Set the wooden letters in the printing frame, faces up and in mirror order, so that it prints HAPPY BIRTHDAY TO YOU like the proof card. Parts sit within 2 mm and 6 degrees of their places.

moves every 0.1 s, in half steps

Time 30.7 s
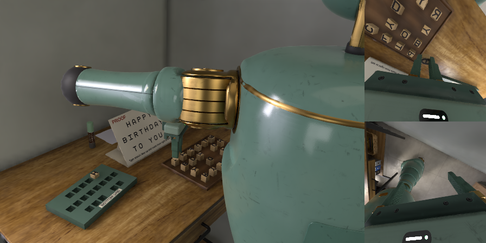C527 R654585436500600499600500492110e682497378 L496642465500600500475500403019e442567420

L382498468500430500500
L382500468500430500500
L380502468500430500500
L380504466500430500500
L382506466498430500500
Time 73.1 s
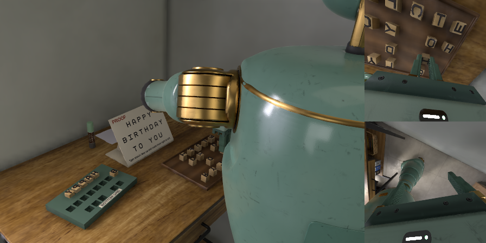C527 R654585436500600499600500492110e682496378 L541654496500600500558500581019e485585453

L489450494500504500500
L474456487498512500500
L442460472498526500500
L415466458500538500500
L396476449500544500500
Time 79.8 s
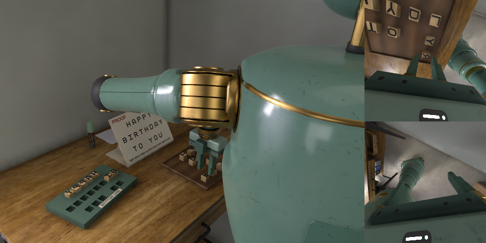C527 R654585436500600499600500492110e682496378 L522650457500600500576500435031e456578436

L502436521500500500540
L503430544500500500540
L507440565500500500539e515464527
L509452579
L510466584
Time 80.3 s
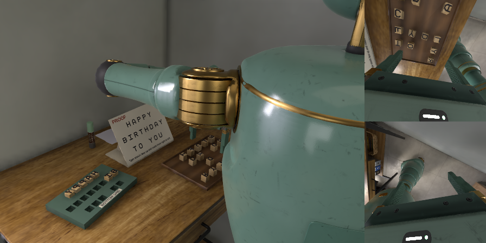C527 R654585436500600499600500492110e682496378 L524634473500600500576500435110e458569441

L507482575
L506492560
L503498537
L503498517
hold
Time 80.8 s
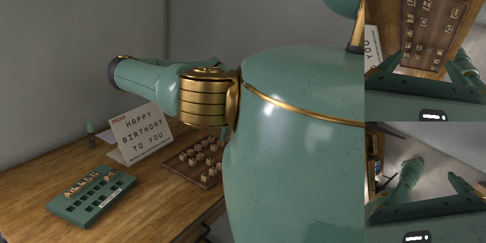C527 R654585436500600499600500492110e682496378 L525633485500600500576500435110e464568447

hold
hold
hold
L498502491500500500460
L496504477500500500460
L495512454500500500460
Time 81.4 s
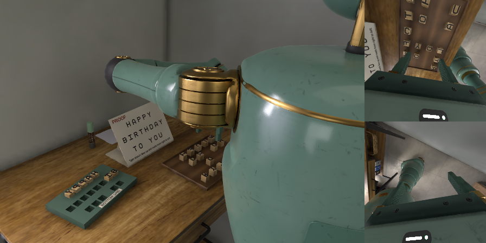C527 R654585436500600499600500492110e682496378 L525634481500600500576500435055e463568446

L493520431500500500461
L492530419
L492538417
L493542425
L496542440
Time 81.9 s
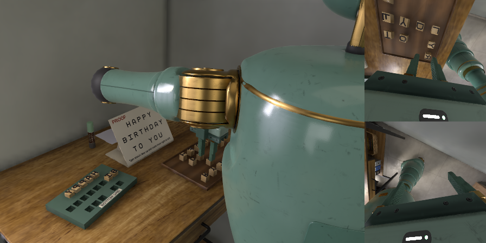C527 R654585436500600499600500492110e682496378 L523643461500600501576500435030e456573438

L497540463
L500538482
L499528494
L500518498
L500508500
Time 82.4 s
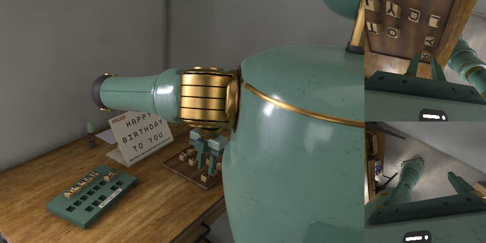C527 R654585436500600499600500492110e682496378 L523651457500600500576500435030e456577436

hold
hold
L500512498500498500500
L500526498
L500528498
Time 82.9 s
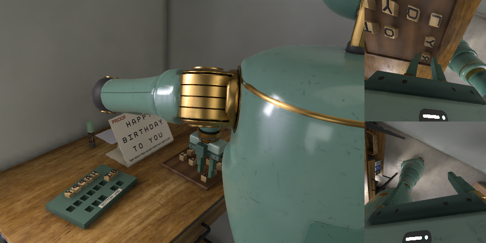C527 R654585436500600499600500492110e682496378 L523655457500600500577500436030e456579436

L500522500
L500512500
L500502500500500500469
hold
hold
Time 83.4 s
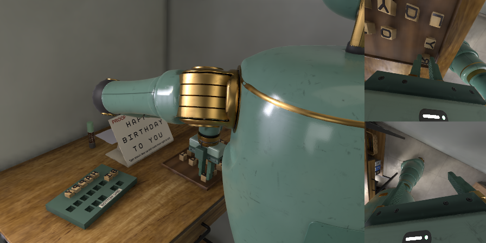C527 R654585436500600499600500492110e682496378 L523657457500600500577500436019e457580436

L500500498
hold
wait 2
L500478500
L498456500
L492450498500492500500
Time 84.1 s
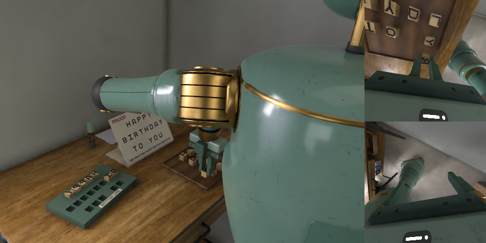C527 R654585436500600499600500492110e682496378 L522651457500600500577500436019e456578436

L484456497500480500500
L467462493500458500500
L449468492498438500500
L437476489498426500500
L433486487500422500500
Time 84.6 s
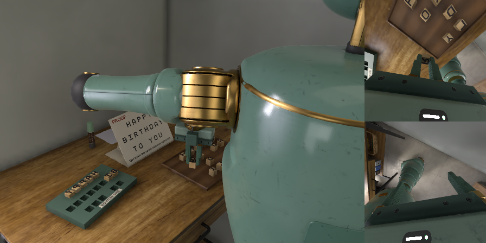C527 R654585436500600499600500492110e682496378 L510642455500600500598500482019e447573426

L433494489500420500500
L435498489500418500500
L433498489500418500500
L433500491500420500500
L433500489500420500500
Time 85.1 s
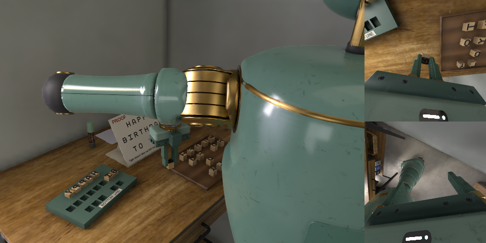C527 R654585436500600499600500492110e683496378 L492642452501600500583499555019e438567410

L433500489500420502500
L433500489500420502500
L435500489500418500500
L435500489500418500500
L433498491500420500500
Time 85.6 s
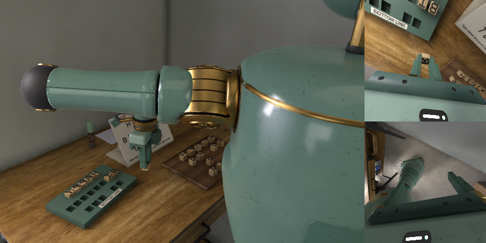C527 R654585436500600499600500492110e682496378 L474642449500600500522500598019e435559397

L433500491500420500500
L433502489500418500500
L433504489500418500500e497484465
L433506489500420500500e498492467
L435508491500420500500
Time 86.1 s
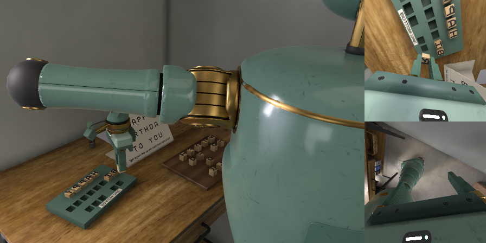C527 R654585436500600499600500492110e682497378 L455643447500600500448500585019e434554387

L435512489500422500500
L443514491500430500500
L455514493500444500500
L473514494500466500500
L486512497500484500500
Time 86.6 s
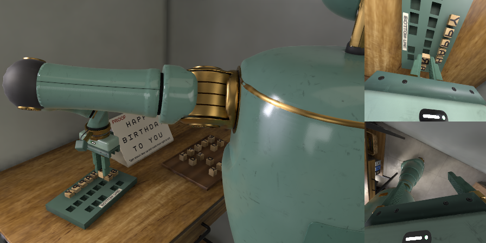C527 R654585436500600499600500492110e682497378 L443647445500600500413500549019e434553384

L496512499
L500514500
hold
hold
hold
L500508498
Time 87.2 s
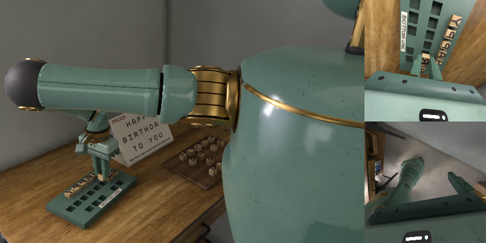C527 R654585436500600499600500492110e682496378 L443649445500600500413500548019e434553385

L501518496
L500520498
L500516500
L500512500
L500510500
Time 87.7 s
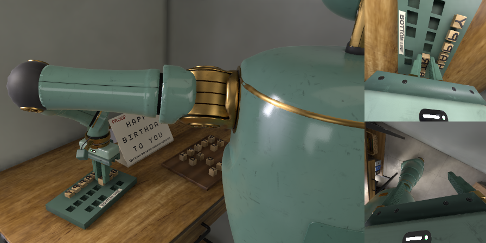C527 R654585436500600499600500492110e682496378 L443653444500600500413500548019e434555387

L500510500
hold
hold
hold
hold
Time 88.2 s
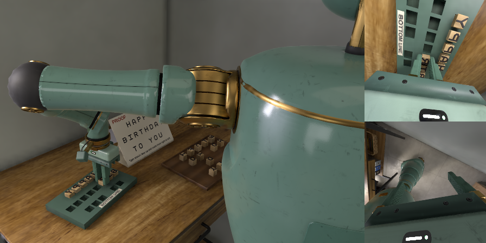C527 R654585436500600499600500492110e682497378 L443654444500600500413500549019e434555388

hold
L500504500
L500508500500500500514
L500506500500500500512
hold
